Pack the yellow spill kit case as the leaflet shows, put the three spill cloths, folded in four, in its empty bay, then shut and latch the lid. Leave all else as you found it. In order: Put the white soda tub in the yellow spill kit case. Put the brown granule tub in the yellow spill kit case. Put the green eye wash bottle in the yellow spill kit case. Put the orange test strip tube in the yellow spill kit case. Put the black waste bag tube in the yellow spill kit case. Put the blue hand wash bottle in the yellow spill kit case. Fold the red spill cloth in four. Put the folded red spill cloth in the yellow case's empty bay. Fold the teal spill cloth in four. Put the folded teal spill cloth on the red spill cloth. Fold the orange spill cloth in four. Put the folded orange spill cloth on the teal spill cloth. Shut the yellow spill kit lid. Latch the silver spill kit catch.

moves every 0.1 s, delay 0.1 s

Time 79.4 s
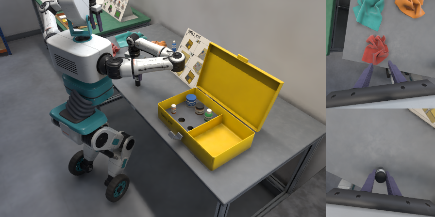C541 R460738593502600503581500442035e518678545 L389695679505600507581500442056e317658673

hold
hold
R500500500500500500493
R500500500500500500504
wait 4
R503489501501501499500
R507477501
R511465502502502498500e500478492
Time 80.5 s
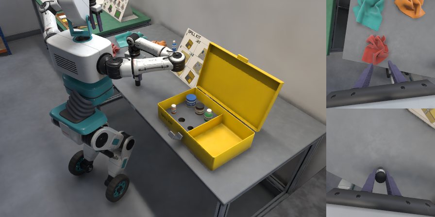C541 R460736593502600504581500441033e518677545 L389695679505600507581500442056e317658673

R515459501503503497500
R522461495503506497500
R530470488503509497500
R537481481502512497500
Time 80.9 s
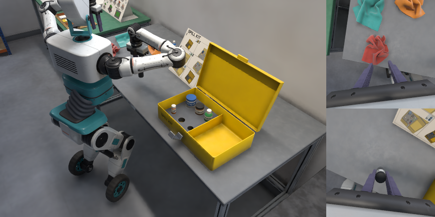C541 R467719593506600508578500437033e518669539 L389695680505600507581500442056e317658673

R540489476501514497500
R542493474501515497500
R542494474502515497500
R542493475502514497500
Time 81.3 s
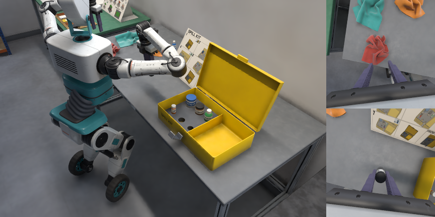C541 R484713583511599509563500423033e517671519 L389695679505600507581500442056e317658673

R542493474501514497500
R540494472501515497500
R537494469501515497500
R528496463500514499500
